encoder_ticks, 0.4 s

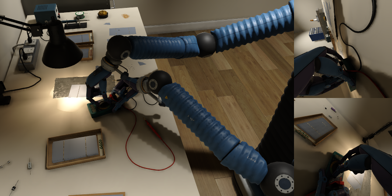R joints 70 17 -40 70 34 -81 27, 987 -135 788, -7 6 -100, 100 6 -6, 18, tips 14 15 144, 16 62 140, 6 36 75, -9 33 64. L joints 68 11 -60 81 31 -48 -39, 944 -144 771, 78 9 -61, -11 99 0, 47, tips 12 3 143, 15 -81 142, 7 -37 66, -9 -36 57. Torso joints 235. Camera 939 650 1515, -12 -72 -68, -99 17 0
2841,2241,1593,2840,2435,1124,2360,18,14,15,144,16,62,140,6,36,75,-9,33,64,2816,2174,1360,2970,2406,1500,1608,47,12,3,143,15,-81,142,7,-37,66,-9,-36,57,235

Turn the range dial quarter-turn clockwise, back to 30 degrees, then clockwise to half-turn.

2824,2217,1596,2859,2273,1026,2704,3,15,22,146,16,58,141,7,35,74,-8,33,64,2815,2174,1361,2970,2405,1503,1609,32,17,-5,145,16,-68,140,7,-37,66,-9,-36,57,234
